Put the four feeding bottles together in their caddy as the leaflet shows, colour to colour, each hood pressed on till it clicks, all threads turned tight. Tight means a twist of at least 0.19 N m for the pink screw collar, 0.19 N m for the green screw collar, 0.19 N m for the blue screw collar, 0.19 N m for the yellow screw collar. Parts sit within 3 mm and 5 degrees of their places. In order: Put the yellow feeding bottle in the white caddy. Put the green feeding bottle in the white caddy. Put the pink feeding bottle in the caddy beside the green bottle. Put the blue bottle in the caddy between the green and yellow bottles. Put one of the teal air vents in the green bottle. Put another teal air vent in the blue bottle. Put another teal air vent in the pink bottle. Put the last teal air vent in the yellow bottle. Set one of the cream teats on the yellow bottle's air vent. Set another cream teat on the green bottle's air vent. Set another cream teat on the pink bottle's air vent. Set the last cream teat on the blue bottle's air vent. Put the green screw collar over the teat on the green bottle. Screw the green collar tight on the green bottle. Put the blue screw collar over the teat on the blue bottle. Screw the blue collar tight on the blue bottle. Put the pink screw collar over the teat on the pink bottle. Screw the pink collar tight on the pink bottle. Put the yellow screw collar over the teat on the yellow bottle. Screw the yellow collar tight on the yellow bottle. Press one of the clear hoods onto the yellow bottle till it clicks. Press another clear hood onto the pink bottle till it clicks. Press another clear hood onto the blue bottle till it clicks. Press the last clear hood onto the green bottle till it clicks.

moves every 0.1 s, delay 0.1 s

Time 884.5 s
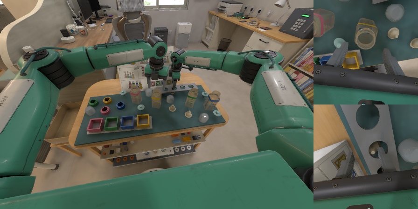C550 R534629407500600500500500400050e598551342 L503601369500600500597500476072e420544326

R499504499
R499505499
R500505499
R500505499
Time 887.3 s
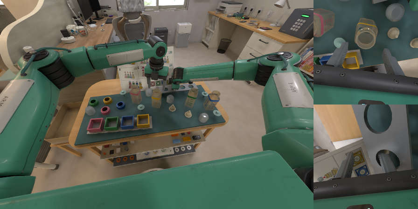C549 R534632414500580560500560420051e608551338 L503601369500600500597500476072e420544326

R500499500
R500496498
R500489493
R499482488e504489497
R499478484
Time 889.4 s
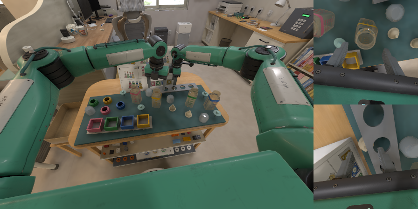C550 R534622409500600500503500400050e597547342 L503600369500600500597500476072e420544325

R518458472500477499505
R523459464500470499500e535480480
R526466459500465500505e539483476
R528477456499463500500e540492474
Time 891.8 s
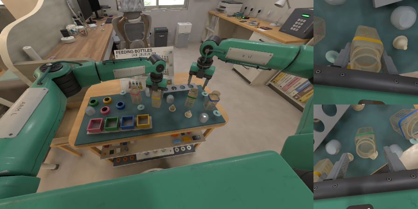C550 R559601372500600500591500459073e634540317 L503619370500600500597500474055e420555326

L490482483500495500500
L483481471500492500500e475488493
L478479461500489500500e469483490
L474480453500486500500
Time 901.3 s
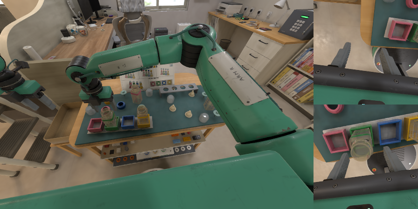C549 R444603331500600501599500511073e536532341 L385591326501600500600499504064e343550244

R560489513500502500500 L555505533501507500500e517491555
R563489513 L555504533501507499500e521491555
R563489513499501500500 L554505533500507500500
R563490514499501500500e563494497 L554506533500507500503
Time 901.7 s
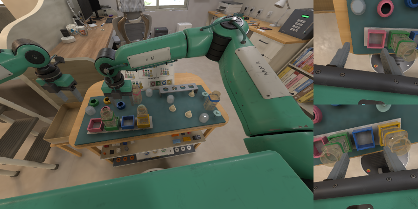C550 R467598336500600501600500509073e559529345 L407593340500600500600500494064e349546267

R564492514 L554506533501506500500
R564494514500501499500 L553504533501506500500
R564497514500502499500 L554505533501507500500
R564500514e560507483 L554506533501507500503e542499546
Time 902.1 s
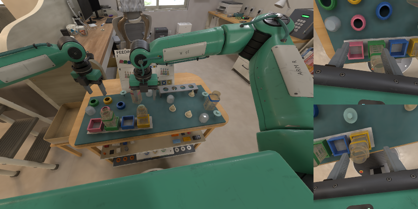C550 R493595342499600500600501508073e586528342 L430596354500600500599500485067e363545290

R564503514e559508479 L554505533501507499500e544499544
R563503514500501500500e556510476 L553504533501507500500e547501541
R563503514500502499500e553512474 L551505532501507500500e549503536
R563504514500502499500e551513471 L547505529500506500500e547504530
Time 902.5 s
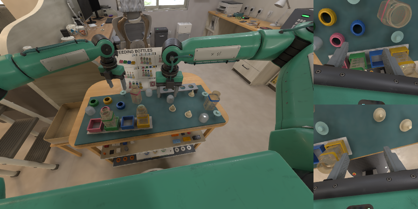C550 R519596348499600500600501506073e611531333 L452599369500600500597500475070e381545308

R562504513e547513468 L535503522500504500500e537503523
R562503513500501499500e544513467 L523501514501503500500
R562503513e540515466 L510500507
R562503514500502499500e537515465 L502499502501501499500
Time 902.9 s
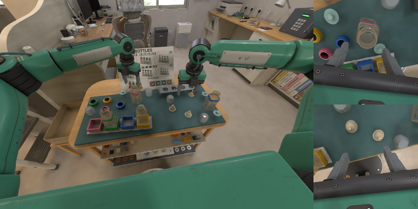C550 R545598355499600500600501504073e631536319 L467601378499600499595500468070e396545318

R561504514e532515466
R561503514500501500500e527512467
R559503513500501500500e522510470
R554502512
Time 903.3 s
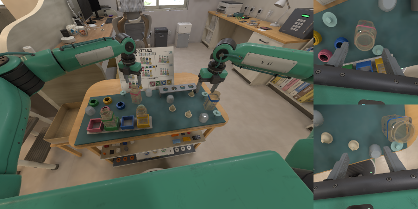C550 R571600361499600500600501502073e646542304 L468601379500600500594500467070e397546318

R541502508500501499500
R527501505
R513500502
hold
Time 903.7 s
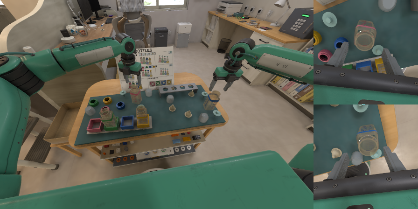C550 R589601365499600500600501501073e651546295 L468601379500600500594500467070e397546318

hold
hold
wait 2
R497498499 L499499498
L498499498
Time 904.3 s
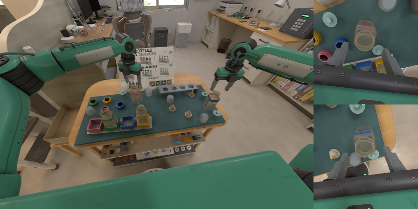C550 R591601366500600500600500501073e652546295 L468601379500600500595500467070e397546318

hold
R499499498
hold
L500500499
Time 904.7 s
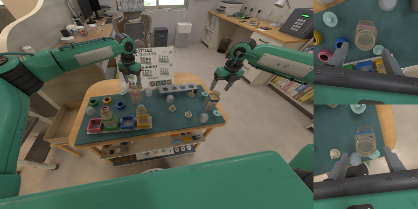C550 R590601365500600500600500501073e652546295 L468601379500600500595500467070e397546318

L499510500
L499522502
L499532501
L499536500
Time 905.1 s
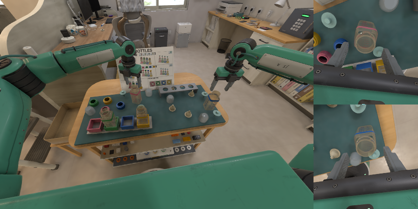C550 R590601365500600500600500501073e652546295 L468605380500600500595500467070e397548318

L499535499
L499528499e503514502
L500516499e502507501
L500505499500499500478e502502501
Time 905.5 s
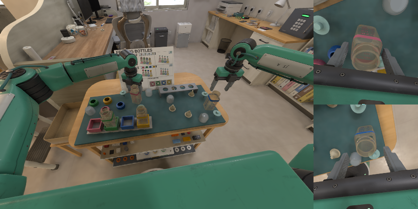C550 R590601365500600500600500501073e652546295 L468620380500600500594500467070e397556319

L499500499
L499499499
hold
hold
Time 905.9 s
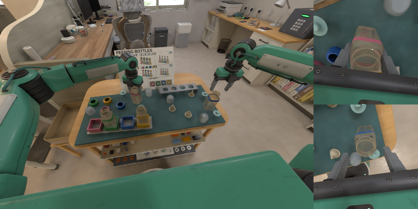C550 R590602365500600500600500501073e652546295 L468621380500600500595500468055e397556319

L499492499
L499483498501500500504
L495476494501499500500
L489474489500498500500
L482468482500496500500
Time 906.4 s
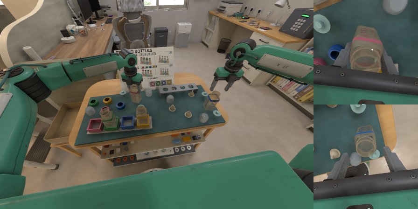C550 R590602365500600500600500501073e652546295 L467616379500600501595500469055e396553318

L476460475500494500500e473479483
L472455472500494500500e470477479
L470454470499493500500e472478478
L467459467499492500500e469483474
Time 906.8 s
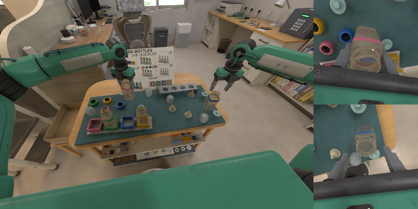C550 R590601365500600500600500501073e652546295 L458601370500600501597500475055e385545311

L463464463499491500500e466485469
L460472460499491500500e464490465
L458479458499490500500e464493461
L457485457499490500500
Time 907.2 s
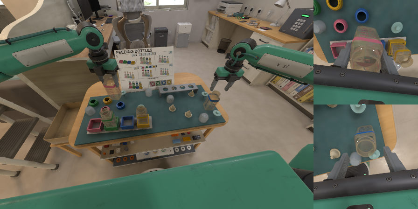C550 R590601365499600500600501501073e652546295 L444585356500600501599500488055e370539298

L456488456499490500500
L458493458500490500500
L460501460500490500500
L468519468499492500500
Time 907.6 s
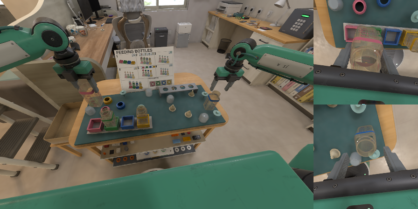C550 R590601366500600500600500501073e652546295 L426580339500600501600500502055e356539279

L478537478499495500500e485516472
L489549489499497500500
L496550496
L499542499
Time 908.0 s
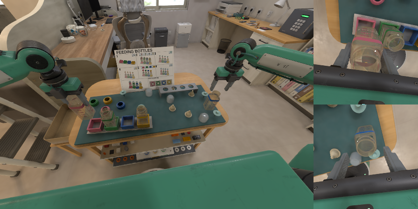C549 R590601366500600500600500501073e652546296 L416593329500600500599500511055e348546266

L500528499
L500513499
L500504499
hold
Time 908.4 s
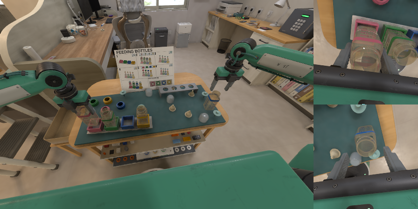C550 R590601366500600500600500501073e652546296 L416607329500600500599500511055e348551265

hold
L499507498
L499514498
L499521498500501500500
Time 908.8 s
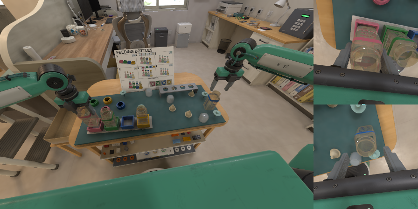C549 R590601366500600500600500501073e652546296 L416609329500600500599500511055e347551265

L500522499e501506503
L500519499e500504501
L500513499
L500507499
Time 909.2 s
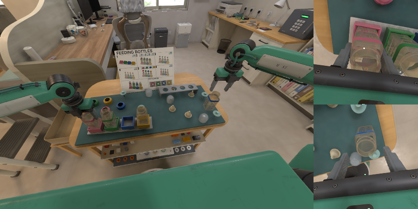C549 R590602366500600500600500501073e652546296 L416618328500600500600500510055e348554265

hold
hold
hold
R500511499500501500500 L500500499500500500516
R499524499501502500500
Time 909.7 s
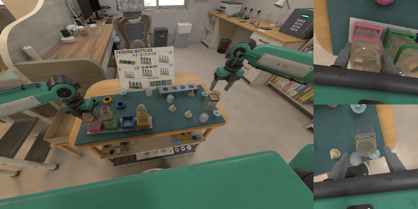C549 R590601366500600500600500501073e652546296 L416619329500600500600500510055e348554266

R499534499 L500499499
R500536499500501500500 L500497499
R500532499 L499489499
R500524499e498502504 L499480499
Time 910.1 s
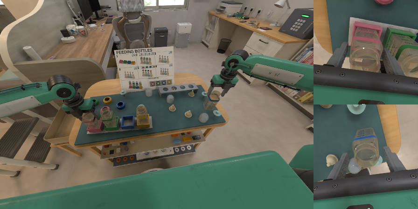C549 R590614366500600500600500499073e652549296 L416619328500600500600500510071e348554266

R500513499 L500469499
R500503499501500500476 L500464499
L497468498
L491474497500500500495
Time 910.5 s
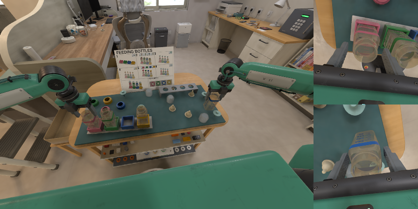C549 R590621365500600500600500499073e652550297 L416608329500600500600500510071e347551265

L481475496
R499497499 L471473495500500500490
R499490499 L463474493
R498481499500500500504 L462476493e492496472
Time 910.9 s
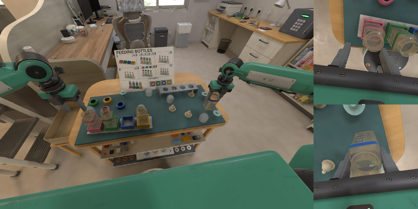C550 R590621365500600500600500499056e652550297 L409596327500600500600500510061e345549259

R490478496 L469483494
R479479494 L480490496
R465476491500499500500 L490496498
R455469489500498500500 L496498499
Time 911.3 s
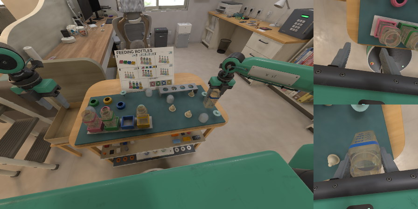C549 R586613364500600500600500499056e651548298 L396589325500600500600500510061e343548249

R449466486e480480526
R449466485500499500500
R449465486500499500500
R448466486500498500500
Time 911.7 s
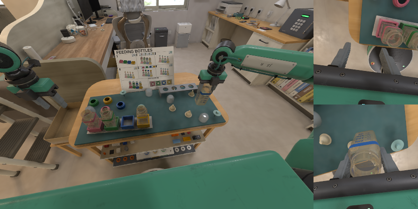C549 R566600359500600501600500501056e644541308 L395588325500600500600500510061e343548249

R446470486
R444475485499498501500e463477530
R443481484e460477529
R441485484500498501500e455479529
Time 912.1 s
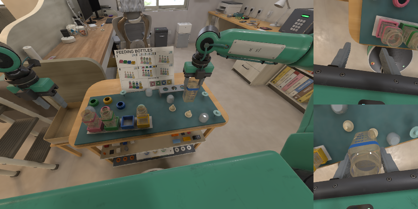C549 R543587354500600500600500503056e630532320 L395588325500600500600500510061e343548249

R439490484
R439492484500499500500
R440493484500499500500e445488525
R441493484500498501500e445487520
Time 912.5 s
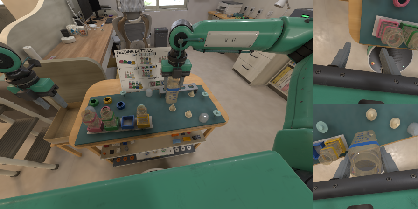C550 R518583347501600500600499505056e610524332 L395589325500600500600500510061e343548249

R441493484500498501500e444488516
R440493484500498501500e441489513
R441493484
R441493484501498501500
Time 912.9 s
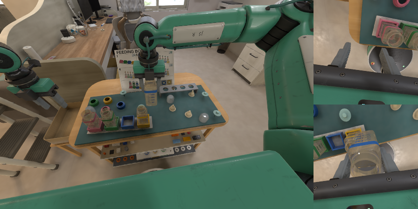C550 R493580341501600500600499507056e586518339 L395589325500600500600500510061e343548249

R442498484
R446506486500499501500e444502502
R458524489500499501500e455510503
R473541493e468519505
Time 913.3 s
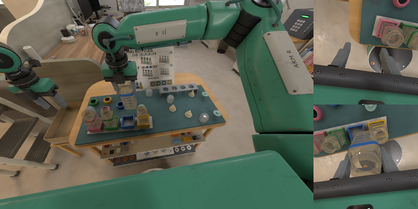C549 R469580334501600500600499509056e561517341 L395589325500600500600500510061e344548249

R488551497
R498552500
R502541500
R502527500
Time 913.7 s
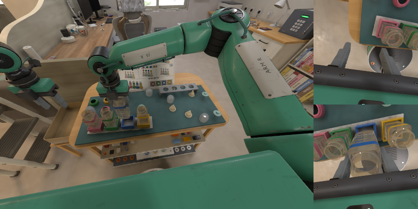C550 R461599332500600500600500510056e552526343 L396589325500600500600500510061e344548249

R501513499
hold
hold
hold
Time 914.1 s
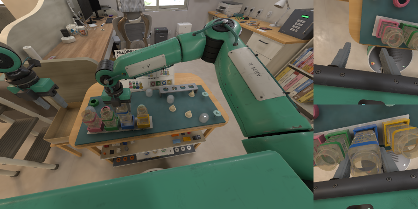C550 R461607332500600500600500510056e551530344 L395589325500600500600500510061e344548249

hold
hold
R503499501 L502499500
L503499500
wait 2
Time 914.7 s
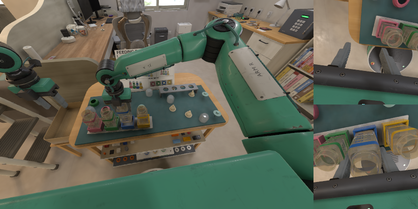C549 R461607333500600500600500510056e552530344 L396589325500600500600500510061e344548249

hold
R502506497500499500500
R502514496
R502521496
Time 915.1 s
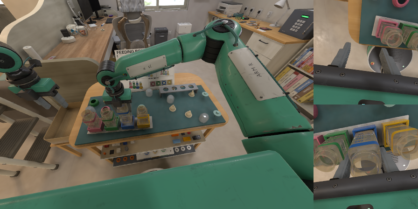C549 R462609332500600500599500511056e552531345 L396589325500600500600500510061e344548249

R501523498
R501520499e495508501
R501514500e496507501
R501507500e498506501
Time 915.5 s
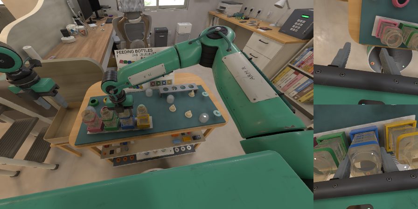C550 R462618332500600500599500511056e550535345 L396589325500600500600500510061e344548249

Re498502500
L501499499
hold
R501500499500500500517
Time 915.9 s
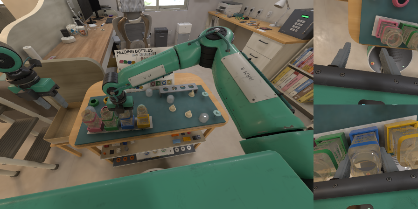C549 R462619332500600500599500511056e550536345 L396589325500600500600500510061e344548249

R501499499
hold
hold
R501497499
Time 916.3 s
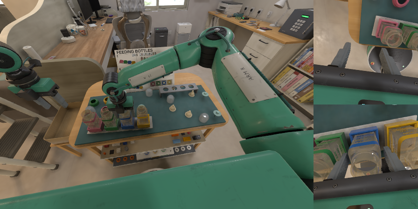C550 R462619332500600500599500511073e550536345 L396589325500600500600500510061e344548249

R501487499
R501475499 L502499500500500500497
R501465499 L510502503
R503460500500500500497 L521506507500500500497
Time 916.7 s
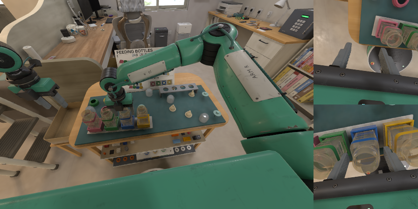C549 R462612332500600500599500511073e551533345 L396589326500600500599500510058e344548249

R510468503500500500497 L534511512
R521479508 L544514517500500501496e513494541
R537491515 L550517520
R550498522500500500494 L553517521501499500496
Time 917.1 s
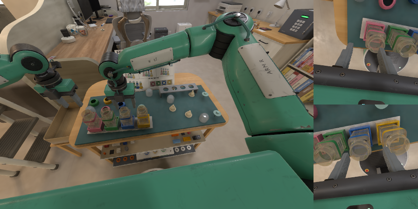C549 R468601334500600500599500511070e557527344 L411594332500600500600500510051e347547261

R557504525e554503499 L554518521
R558505524500500499496 L553518520500500500497
R558505524 L552518520
R559506525500500500496 L553518520501500499496e534505546
